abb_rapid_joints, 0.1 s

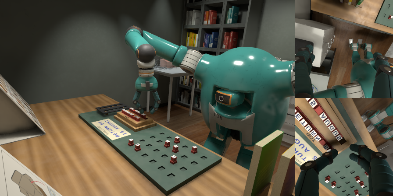R joints 144 91 -113 126 -70 77 100, 401 -260 92, -7 2 -100, -72 69 6, 25, tips 0 -22 146, 12 20 147, -12 20 146. L joints 150 97 -72 118 -46 115 -26, 328 277 322, 0 -1 -100, -1 -100 1, 126, tips 0 75 145, 12 -74 147, -12 -74 147. Torso joints 366. Base. Camera 1002 219 376, -75 -60 -29, -63 77 4
T_ROB_R: MoveAbsJ [144.3,91.1,-112.9,126.4,-70.0,76.6,100.4], vmax, fine, tool0;
T_ROB_R: g_MoveTo 24.7;
T_ROB_R: Set_thumb [0.0,-21.8,145.9];
T_ROB_R: Set_index [11.5,20.4,146.9];
T_ROB_R: Set_middle [-11.5,19.6,146.1];
T_ROB_L: MoveAbsJ [150.2,96.6,-72.5,118.1,-46.3,114.8,-25.6], vmax, fine, tool0;
T_ROB_L: g_MoveTo 126.1;
T_ROB_L: Set_thumb [0.0,75.1,145.4];
T_ROB_L: Set_index [11.5,-74.0,146.5];
T_ROB_L: Set_middle [-11.5,-74.1,146.5];
Set_torso [366.5];
Set_base [0.0,0.0,0.0];

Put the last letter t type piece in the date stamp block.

T_ROB_R: MoveAbsJ [144.8,82.3,-112.6,122.6,-67.5,73.8,103.5], vmax, fine, tool0;
T_ROB_R: g_MoveTo 24.4;
T_ROB_R: Set_thumb [0.0,-21.4,145.8];
T_ROB_R: Set_index [11.5,20.5,146.1];
T_ROB_R: Set_middle [-11.5,19.8,146.0];
T_ROB_L: MoveAbsJ [150.1,96.6,-72.5,118.2,-46.4,114.7,-25.6], vmax, fine, tool0;
Set_base [0.1,0.0,0.0];
